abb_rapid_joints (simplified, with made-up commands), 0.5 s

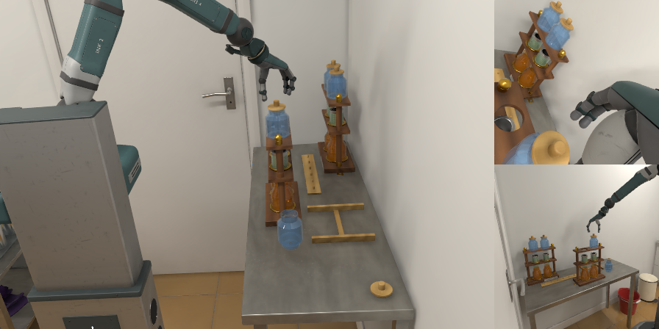R joints 57 21 105 16 1, 393 -475 425, 2 -1 -100, 54 -84 2, 68, tips 15 5 124, 24 88 125, 7 88 125. Torso joints 781. Base. Camera -968 -463 847, 90 6 -43, 3 -100 -9
MoveAbsJ [56.5,20.6,105.4,16.0,1.1], v10, fine, tool0;
g_MoveTo 67.7;
Set_thumb [15.2,5.2,124.3];
Set_index [24.2,87.9,125.5];
Set_middle [6.8,87.8,125.1];
Set_torso [781.3];
Set_base [0.0,0.0,0.0];

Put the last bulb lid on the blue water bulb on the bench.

MoveAbsJ [58.2,21.2,105.9,15.1,0.9], v20, fine, tool0;
g_MoveTo 47.2;
Set_thumb [15.1,17.7,124.3];
Set_index [24.2,75.9,125.5];
Set_middle [6.8,76.0,125.1];
